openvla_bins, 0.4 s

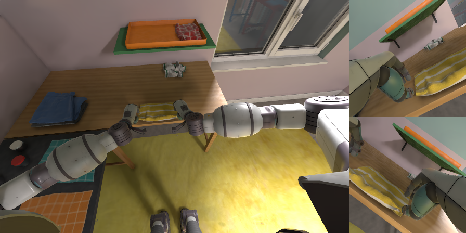R 21 -25 828, -11 21 97, -25 -95 17, 28, tips 21 34 153, 30 82 155, 6 82 154. L -238 -8 816, -4 14 99, 10 99 -14, 24, tips 21 -36 153, 30 -80 155, 5 -80 155. Base. Head -6 54. Camera 748, 0 -58 -81

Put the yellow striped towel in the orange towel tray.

130 111 118 103 117 96 75 128 125 128 128 131 128 128 131 128 122 114 113 109 129 127 51 128 128 128 128 128 128 128 128 128 128 128 128 128 128
